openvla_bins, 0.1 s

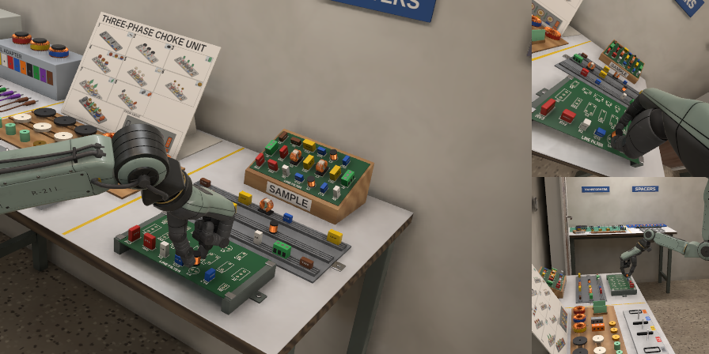R -117 130 973, -8 87 48, 68 -30 67, 1, tips 20 42 148, 22 72 150, 8 54 76, -13 52 67. Base. Camera 628, 12 -89 -45

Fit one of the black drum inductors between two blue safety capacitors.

128 129 129 128 128 128 0 128 128 128 128 128 128 128 128 128 128 128 128 128 128 128
